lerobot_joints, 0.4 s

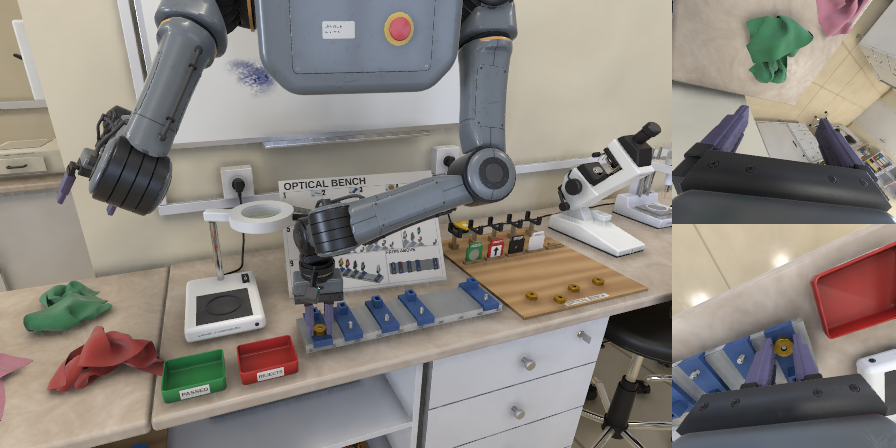R joints -25 0 -92 81 74 -64 21, -83 85 48, 0 0 -100, 3 100 0, 27. L joints -41 17 33 129 14 -88 0, 191 592 257, 0 57 -82, -48 72 50, 94. Torso joints 577. Base. Camera -766 142 562, 91 -13 -39, -14 -99 -2
{"right_j1.pos": -25.5, "right_j2.pos": -0.5, "right_j3.pos": -92.2, "right_j4.pos": 80.6, "right_j5.pos": 74.2, "right_j6.pos": -63.7, "right_j7.pos": 21.5, "right_grip.pos": 28, "left_j1.pos": -41.3, "left_j2.pos": 16.8, "left_j3.pos": 33.2, "left_j4.pos": 129.0, "left_j5.pos": 13.7, "left_j6.pos": -88.1, "left_j7.pos": 0.1, "left_grip.pos": 100, "t1.pos": 577.3, "forward.pos": 0.0, "left.pos": 0.0, "turn_left.pos": 0.0}

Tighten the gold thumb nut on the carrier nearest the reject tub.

{"right_j1.pos": -31.5, "right_j2.pos": -1.7, "right_j3.pos": -84.7, "right_j4.pos": 81.1, "right_j5.pos": 73.4, "right_j6.pos": -57.3, "right_j7.pos": 42.2, "right_grip.pos": 0, "left_j1.pos": -41.3, "left_j2.pos": 16.9, "left_j3.pos": 33.1, "left_j4.pos": 129.0, "left_j5.pos": 13.8, "left_j6.pos": -88.1, "left_j7.pos": 0.3, "left_grip.pos": 100, "t1.pos": 577.6, "forward.pos": -0.1, "left.pos": 0.1, "turn_left.pos": 0.0}
